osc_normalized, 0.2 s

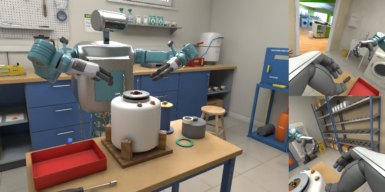R 623 -217 1101, -41 71 -57, 86 50 0, 44, tips 15 17 124, 21 76 126, 4 77 126. L 622 11 1101, -41 -71 -57, -87 50 0, 23, tips 15 -27 124, 24 -66 125, 6 -66 125. Base. Camera 1350 -479 1243, -82 50 -26, 52 86 3

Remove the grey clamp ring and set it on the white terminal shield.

[0.000, 0.000, 0.000, 0.000, 0.000, 0.000, 0.08, 0.000, 0.000, 0.000, 0.000, 0.000, 0.000, 0.000, 0.000, 0.000, 0.000, 0.000, 0.000, 0.000, 0.000, 0.000, 0.51, 0.000, 0.000, 0.000, 0.000, 0.000, 0.000, 0.000, 0.000, 0.000, -0.068, 0.316, -0.002]
